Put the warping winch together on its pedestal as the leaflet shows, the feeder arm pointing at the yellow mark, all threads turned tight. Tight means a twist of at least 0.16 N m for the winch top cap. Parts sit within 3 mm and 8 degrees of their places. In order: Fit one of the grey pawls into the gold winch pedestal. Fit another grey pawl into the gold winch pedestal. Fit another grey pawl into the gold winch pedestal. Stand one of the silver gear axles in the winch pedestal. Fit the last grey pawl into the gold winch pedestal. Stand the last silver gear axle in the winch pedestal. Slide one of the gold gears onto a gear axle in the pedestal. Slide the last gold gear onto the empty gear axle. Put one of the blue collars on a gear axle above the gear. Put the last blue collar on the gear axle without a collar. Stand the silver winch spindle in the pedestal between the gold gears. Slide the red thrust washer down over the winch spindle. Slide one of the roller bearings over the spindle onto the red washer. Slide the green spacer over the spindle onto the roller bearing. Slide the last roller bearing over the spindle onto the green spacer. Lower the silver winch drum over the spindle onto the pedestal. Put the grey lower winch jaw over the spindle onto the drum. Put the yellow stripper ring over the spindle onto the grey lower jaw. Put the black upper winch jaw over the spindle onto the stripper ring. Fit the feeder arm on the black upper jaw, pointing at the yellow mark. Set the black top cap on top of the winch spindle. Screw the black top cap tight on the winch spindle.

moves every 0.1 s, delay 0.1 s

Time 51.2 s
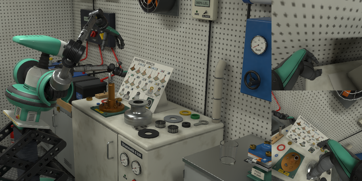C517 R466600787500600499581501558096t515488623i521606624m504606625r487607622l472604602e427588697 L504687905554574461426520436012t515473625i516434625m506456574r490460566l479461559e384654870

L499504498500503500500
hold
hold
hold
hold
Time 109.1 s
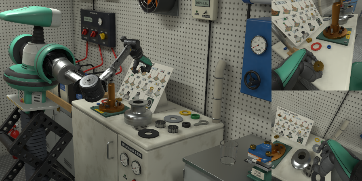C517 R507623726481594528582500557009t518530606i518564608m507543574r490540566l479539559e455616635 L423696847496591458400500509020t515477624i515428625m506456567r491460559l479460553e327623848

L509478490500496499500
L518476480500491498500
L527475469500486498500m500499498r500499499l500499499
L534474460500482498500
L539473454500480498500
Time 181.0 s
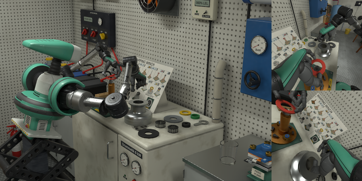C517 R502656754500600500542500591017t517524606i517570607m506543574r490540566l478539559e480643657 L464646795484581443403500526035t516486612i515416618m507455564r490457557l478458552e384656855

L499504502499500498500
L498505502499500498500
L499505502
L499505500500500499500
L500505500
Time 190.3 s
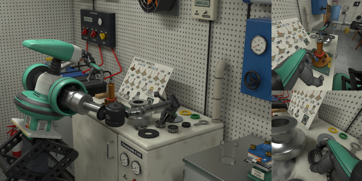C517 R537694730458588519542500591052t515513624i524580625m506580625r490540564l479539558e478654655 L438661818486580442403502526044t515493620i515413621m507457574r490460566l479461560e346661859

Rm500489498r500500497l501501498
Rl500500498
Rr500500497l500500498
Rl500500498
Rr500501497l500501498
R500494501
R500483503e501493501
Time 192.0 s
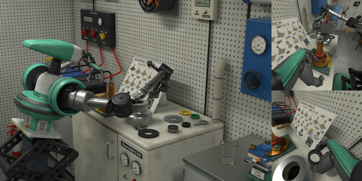C517 R527658758457588519542501591051t516513625i524579625m506579626r490542556l478541551e487646670 L438661818486580442403502526044t515493620i515413621m507457574r490460566l479461560e346661859

R453477538
R449480536
R446483533e503491511
R444485530e503491512
R443488528e503492513
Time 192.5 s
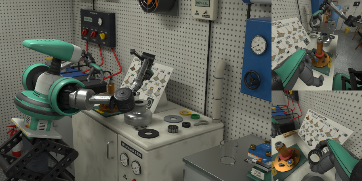C517 R503647778458589519543501590051t516513625i524579625m506579626r490542556l478541551e489642676 L438661818486580442403502526044t515493620i515413621m507457574r490460566l479461560e346661859

R442489526501500501500e503491515
R442492524e502489514
R445494521
R452497518501499500500
R464502514
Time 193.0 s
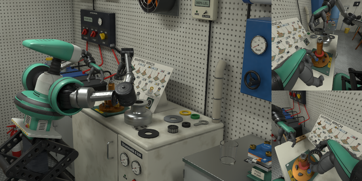C517 R475642791458589519543501591051t516513625i524579625m506579626r490542556l478541551e490637683 L438660818486580442403502526044t515493620i515413621m507457574r490460566l479461560e346661859

R479504510
R491503504
hold
R500499499
hold
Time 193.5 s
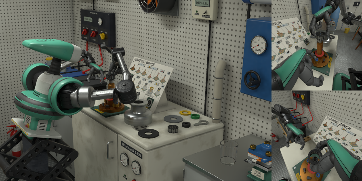C517 R464643795458588519542500591051t516513625i524579625m506579626r490542556l478541551e491636687 L438661818486580442403502526044t515493620i515413621m507457574r490460566l479461560e346661859

hold
hold
R500501500
R501502500
R502504500500500501500
R502504501
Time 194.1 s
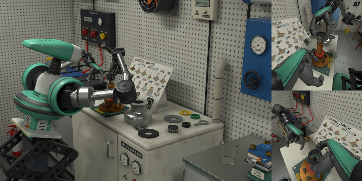C517 R465643795457588519542500591051t516513625i524579625m506579626r490542556l478541551e491637687 L438661818486580442403502526044t515493620i515413621m507457574r490460566l479461560e346661859

R501505501
R500505500501500501500
R500505500
R500505500
R500505500
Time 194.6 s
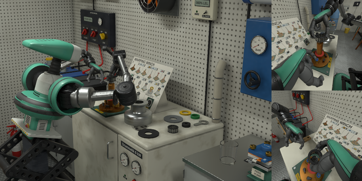C517 R465646795456587520542500591051t516513625i524579625m506579626r490542556l478541551e491638687 L438661818486580442403502526044t515493620i515413621m507457574r490460566l479461560e346661859

R499505500
R500505499
R500505499
R500505500
R499505500
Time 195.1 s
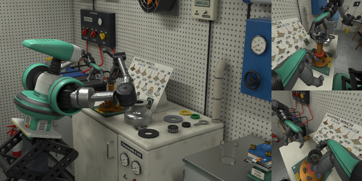C517 R465649795456587520542500591051t516513625i524579625m506579626r490542556l478541551e491640686 L438661818486580442403502526044t515493620i515413621m507457574r490460566l479461560e346661859

R499506500
R500506499
R500505500
R500505500
R499504500
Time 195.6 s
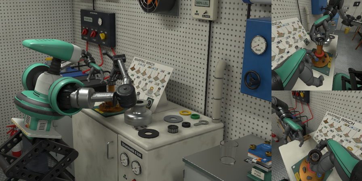C517 R465652795456587520542500591051t516513625i524579625m506579625r490542556l478541551e491641685 L438661818486580442403502526044t515493620i515413621m507457574r490460566l479461560e346661859

hold
hold
hold
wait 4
R499499500
hold
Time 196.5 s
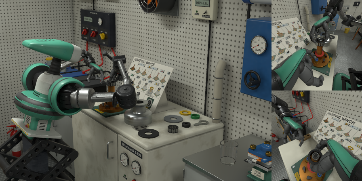C517 R465653795456587520542500591051t515513625i524579625m506579625r490542556l478541551e491642685 L438661818486580442403502526044t515493620i515413621m507457574r490460566l479461560e346661859

hold
R499505500
R499512500t503519497r500501500l500501500
R499521500e500506495
R499525501e500507494
R498528501e499507495
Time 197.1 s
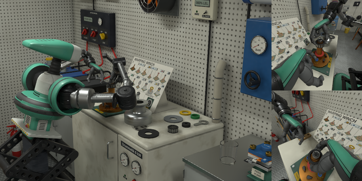C517 R465658795456587520542500591051t515513624i524579625m506579625r490543556l478542551e491643684 L438661818486580442403502526044t515493620i515413621m507457574r490460566l479461560e346661859

R498527501e499509496
R498527500
R498525501
R498519501
R498513500
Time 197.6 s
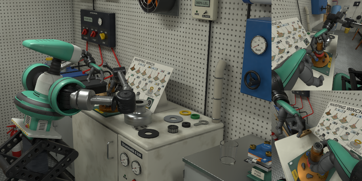C517 R465671796456587520542500591051t515512624i523578625m506579625r490543556l478542551e490648682 L438661818486580442403502526044t515493620i515413621m507457574r490460566l479461560e346661859

R498507500
hold
hold
hold
R499499500
hold
hold
hold
R499499500
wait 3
Rt502514499i500495500m500493499
Rt501504500i500499500m500498500
Rt500499500i500501500m500501500
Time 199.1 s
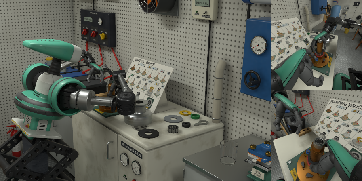C517 R465674795456587520542500591052t515512624i524579625m506579626r490543556l478542551e490649681 L438661818486580442403502526044t515493620i515413621m507457574r490460566l479461560e346661859

Rt500499500i500501500m500501500
Rt500498500i500502500m500502500
Rt500498500i500502500m500502500
Rt500495500i500506500m500507500r500499502l500499501
Ri500507500r500497503l500498504
Ri500505500r500498506l501498506
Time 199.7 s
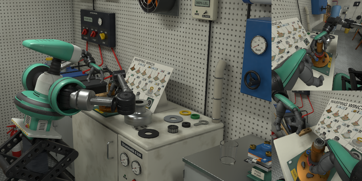C517 R465674796456587520542500591063t515507624i524584626m506585626r490542557l478541552e490649681 L438661818486580442403502526044t515493620i515413621m507457574r490460566l479461560e346661859

Rt500499500r500499505l500499504
R504500498500501500500t500499500i500502500m500502500r500499504l500500502
R518499492500506499500r500499503l500500502
R535498486500512498500r500500502
R551496480501518498500r500500502
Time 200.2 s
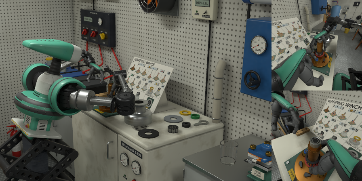C517 R469674794458588522546500589069t515505624i524589626m506589626r490540564l478540557e490649679 L438661818486580442403502526044t515493620i515413621m507457574r490460566l479461560e346661859

R560496478502522498500l501500501
R565496477502523497500r500500501
R566497479501523497500
R566498481501522497500l500499501e494496487
R566499482501521497500e496496491
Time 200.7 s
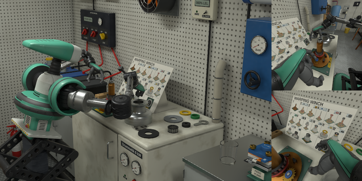C517 R500673784472589537575496566070t515504624i524589626m506589626r490540566l479540559e485649667 L438661818486580442403502526044t515493620i515413621m507457574r490460566l479461560e346661859

R566500483500520497500
R566502483499519498500
R566503484499517499500
R566505484499516500500
R566507485498514500500
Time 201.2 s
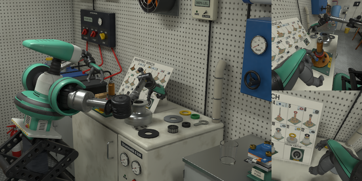C517 R534674775488589543592494539070t515504624i524589626m506589626r490540566l479539559e485648666 L438661818486580442403502526044t515493620i515413621m507457574r490460566l479461560e346661859

R567509485498513501500e508499521
R566511485498512502500
R566513485498512502500
R565517486498511502500
R562519488499510501500
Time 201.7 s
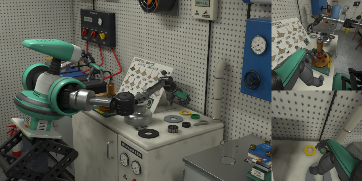C517 R568679767494590542598498518070t515504624i524589626m506589626r490540566l479539559e489649677 L437661818486581442403502526044t515493620i515413621m507457574r490460566l479461560e346661859

R553520491499508501500
R540518494499505500500
R521511498
R507505500500501499500
R500500502
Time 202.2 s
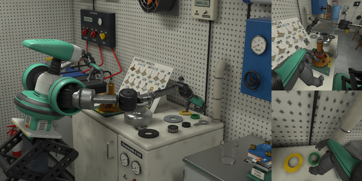C517 R588688762496591542600501509070t515504624i524589626m506589626r490540566l479539559e492650697 L438661818486580442403502526044t515493620i515413621m507457574r490460566l479461560e346661859

hold
hold
hold
R502507499
R504515498
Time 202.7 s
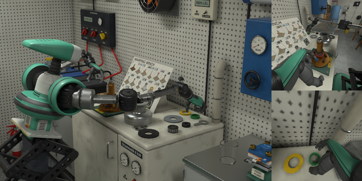C517 R588688763496591542600500508070t515504624i524589626m506589626r490540566l479539559e492650698 L438661818486580442403502526044t515493620i515413621m507457574r490460566l479461560e346661859

R503520499
R502518500
R500512500
hold
hold
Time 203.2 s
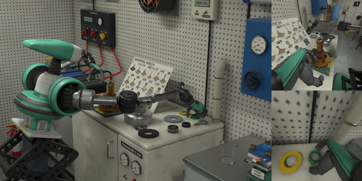C517 R589695762497591542600500508070t515504624i524589626m506589626r490540566l479539559e492653700 L438661818486580442403502526044t515493620i515413621m507457574r490460566l479461560e346661859

Rt500503500i500498500m500497500
Rt500505500i500495500m500495500
hold
Rt500504500i500495500m500495500
Rt500504500i500495500m499495500
Rt500504500i500495500m499495500
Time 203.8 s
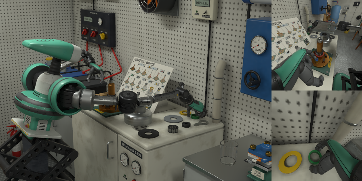C517 R589695762497591542600500508059t515510624i524583626m507585625r490540566l479539559e492653699 L437661818486580442403502526044t515493620i515413621m507457574r490460566l479461560e346661859

Rt500504500i500495500m499495500
Rt500504500i500495500m500495500
Rt500504500i500498500m500495500
Rt500499500i500501500m500495500
Rm500495500
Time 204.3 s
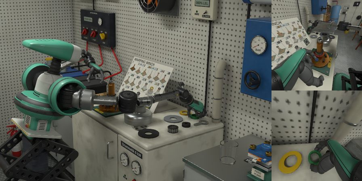C517 R589695762497591542600500508051t515513625i524579626m507579625r490540566l479539559e492653699 L437661818486580442403502526044t515493620i515413621m507457574r490460566l479461560e346661859

Rm500495500
Rt500506500i500497500m499499500
Rt501513499i499494499m499497499r500500498l500501498
Rt501517498i499492499m499495499r500500497l501500497
Rt501515498m500494499r500500497l501501497
Rt501515498i500492499m500492499r500500497l501501498
Rr500500497l500500498
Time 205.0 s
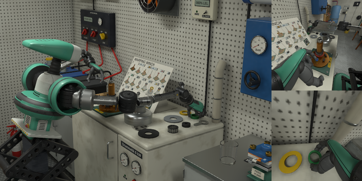C517 R589695762497591542600500508048t515515624i524578625m507578625r490540563l479540556e492653699 L437661818486580442403502526044t515493620i515413621m507457574r490460566l479461560e346661859

Rr500500497l500500498
hold
R499495500i499492499r500501497l500501498
R496485501
R488476503500498500500e501490482
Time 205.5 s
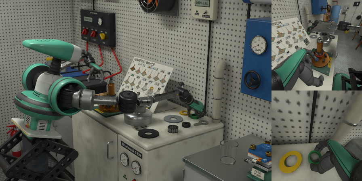C517 R589694762497591542600500508047t515515625i524577625m507577626r491540559l479541553e492653699 L438661818486580442403502526044t515493620i515413621m507457574r490460566l479461560e346661859

R474472506500495500500r499501498l500501498e499489469
R459472509500492500500
R447470512501490500500
R440470514501489500500r500502499
R438470514500488500500
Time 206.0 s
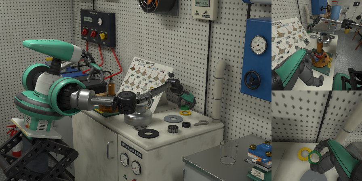C517 R571681767493591542598499519047t515515625i524577625m507577626r490541556l478542551e491649685 L438660818486580442403502526044t515493620i515413621m507457574r490460566l479461560e346661859

R437471515500488500500
R437471515500488500500
R437471515500489501500e495490485
R437471515500489501500
R437472515500489501500
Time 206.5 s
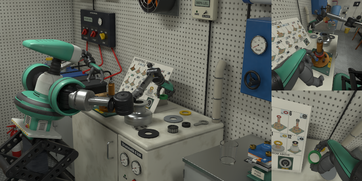C517 R540667774486591539593498537047t515515625i524577625m507577626r490543556l478542551e488646672 L438661818486580442403502526044t515493620i515413621m507457574r490460566l479461560e346661859

R437472516500489501500
R437472516500489501500
R436472517500490500500
R435474517500490500500e502487509
R435474517500490501500
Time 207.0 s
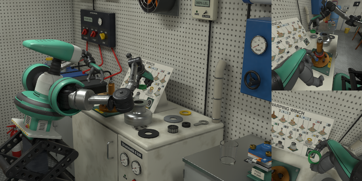C517 R509654782480591536585498552047t515515625i524577625m507577626r490543556l478542551e487642672 L438661818486580442403502526044t515493620i515413621m507457574r490460566l479461560e346661859

R436476517500490501500
R436479518500491501500
R438483519500491501500
R441486518500491501500e503485527
R451493515500493501500e501486524
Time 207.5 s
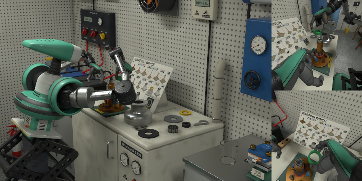C517 R477644791473591532576499565047t515515625i524577625m507577626r490543556l478542551e489636682 L438661818486580442403502526044t515493620i515413621m507457574r490460566l479461560e346661859

R464500512500495500500
R480505508500496501500
R492504504
hold
hold
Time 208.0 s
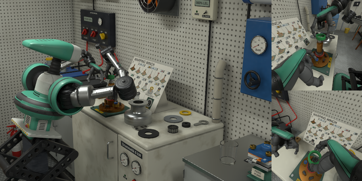C517 R464644796470591530571500570047t515515625i524577625m507577626r490543556l478542551e490632690 L438661818486580442403502526044t515493620i515413621m507457574r490460566l479461560e346661859

hold
hold
Rt500515498m500493498
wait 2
R500500499
hold
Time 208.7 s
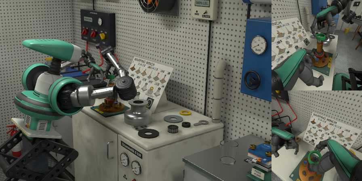C517 R464644795470590530571500570047t514515625i524577625m507577625r490543556l478542551e490632690 L438661818486580442403502526044t515493620i515413621m507457574r490460566l479461560e346661859

R500500500
hold
R500500500
R500502500500500499500
R501503500
R501504501
R501505501
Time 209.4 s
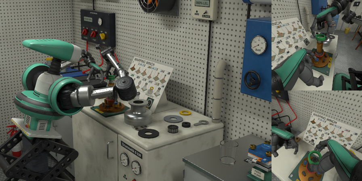C517 R464645796471591530571500570047t514515625i524577625m507577625r490543556l478542551e490633689 L438661818486580442403502526044t515493620i515413621m507457574r490460566l479461560e346661859

R500505500
R500505499
R500505500
R500505500
R499505500
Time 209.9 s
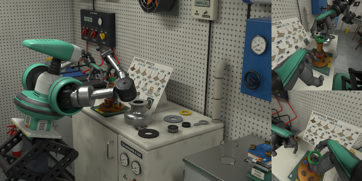C517 R465648796471591530571500570047t514515625i524577625m507577625r490543556l478542551e490634689 L438661818486580442403502526044t515493620i515413621m507457574r490460566l479461560e346661859

R499505500
R499505500
R500505500
R500505499
R500505499
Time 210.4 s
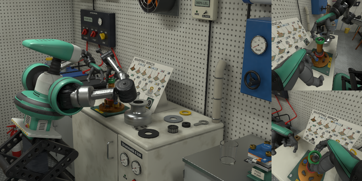C517 R464650796471591530571500570047t514515625i524577625m507577625r490543556l478542551e490635689 L438661818486580442403502526044t515493620i515413621m507457574r490460566l479461560e346661859

R500505500
R500506500
R500506500
R500506500t502515498
hold
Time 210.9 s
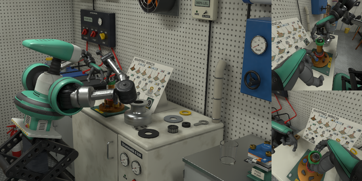C517 R465653796471591530571500570047t514515625i524577625m507577625r490543556l478542551e491636688 L438661818486580442403502526044t515493620i515413621m507457574r490460566l479461560e346661859

hold
hold
R499506501
R499513501
R499521500
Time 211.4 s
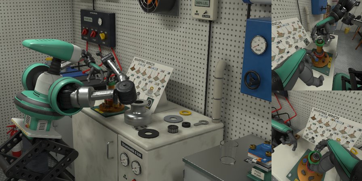C517 R465655796471591530571500570047t514514624i524577625m507577625r490543556l478542551e491637688 L438660818486580442403502526044t515493620i515413621m507457574r490460566l479461560e346661859

R499525501
R498527502t504516498i499493499e500508498
R498523501
R498517501
R498512501
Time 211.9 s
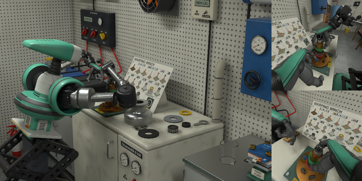C517 R465666795471591530571500570047t514514624i524577625m506577625r490543556l478542551e491641685 L438661818486580442403502526044t515493620i515413621m507457574r490460566l479461560e346661859

R498507501
hold
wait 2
R499500500
hold
R499500501
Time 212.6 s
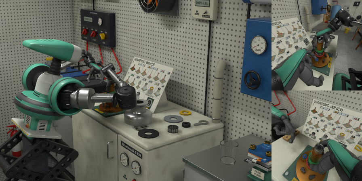C517 R465668795471591530571500570047t515514624i524577625m506577625r490543556l478542551e491643685 L438661818486580442403502526044t515493620i515413621m507457574r490460566l479461560e346661859

hold
R499500500
hold
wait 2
Rt501512499i499495500m500496499
Rt500503500i500499500m500499500
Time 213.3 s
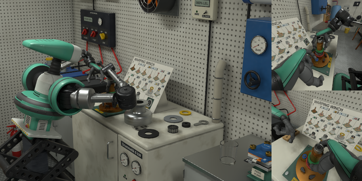C517 R465668795471591530571500570047t515514625i524577625m506577625r490543556l478542551e491643685 L438661818486580442403502526044t515493620i515413621m507457574r490460566l479461560e346661859

Rt500499500i500501500m500501500
Rt500499500m500501500
Rt501498500i500502500m500502500
R500499500t501498500i500502500m500502500
Rt501494500i500506500m500506500r500499502l500499501
Rt500496500i500506500m500506500r500498504l501498503
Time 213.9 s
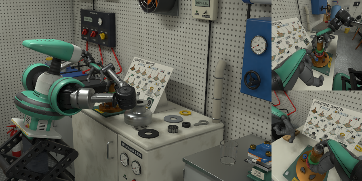C517 R465668795471591530571500570053t515511625i524580626m506579625r490543556l478542551e491643685 L438661818486580442403502526044t515493620i515413621m507457574r490460566l479461560e346661859

Rr500499503l501498505
Rm500502500r500499506
R502497498t500497500i500504500m500504500
R509487491499500499500t500495500i500506500m500506500r500499504l500500502
R520477481498500499500r500500502
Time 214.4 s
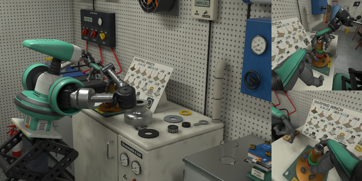C517 R465668795471591530571500570064t515507625i524586626m506586625r490540563l479539556e491643684 L438661818486580442403502526044t515493620i515413621m507457574r490460566l479461560e346661859

R534475469497501499500r500500502l500500502
R544480460496500499500
R550488455496500498500l500500502
R552494454496500499500e483502459
R552500454496500499500e482503463
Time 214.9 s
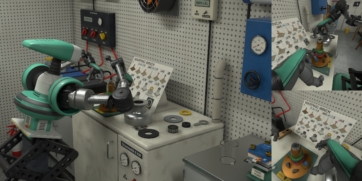C517 R482658779473593526571501570073t515503625i524591626m506591625r490540566l478539559e486642669 L438660818486580442403502526044t515493620i515413621m507457574r490460566l479461560e346661859

R551503454496500499500e482504467
R551507454497500498500e482504471
R551510454497500498500
R550512454498500498500
R549514454498500498500
